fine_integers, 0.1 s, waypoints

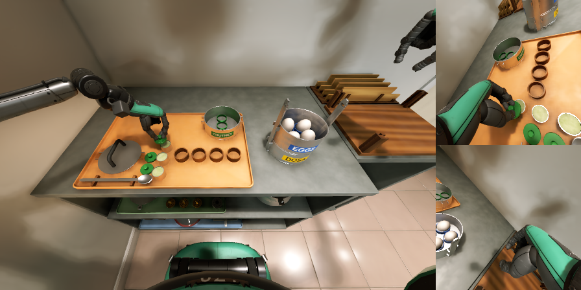R 523 -453 1098, 0 0 -100, 97 26 -1, 15, tips 15 26 125, 15 68 126, 6 43 74, -10 40 66, -22 39 60. L 488 202 874, -15 4 -99, -69 71 13, 7, tips 14 -37 125, 24 -58 126, 6 -58 125, -10 -41 61, -21 -40 55. Base. Head 0 42. Camera 156 0 1244, 62 0 -79, 0 -100 0
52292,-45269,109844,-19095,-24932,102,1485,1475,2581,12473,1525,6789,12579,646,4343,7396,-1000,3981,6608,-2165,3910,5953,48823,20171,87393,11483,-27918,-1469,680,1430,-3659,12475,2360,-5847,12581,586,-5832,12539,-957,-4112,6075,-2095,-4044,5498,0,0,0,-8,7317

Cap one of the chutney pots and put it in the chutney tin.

52365,-45279,109797,-19198,-24854,174,1381,1468,2646,12417,1516,6774,12578,641,4346,7409,-1019,4109,6493,-2115,3924,5907,49356,18901,86505,11035,-26865,-2423,0,1578,-4273,12268,2311,-5587,12451,668,-5671,12488,-974,-4022,6191,-2099,-3995,5540,-60,-6,1,-104,7263
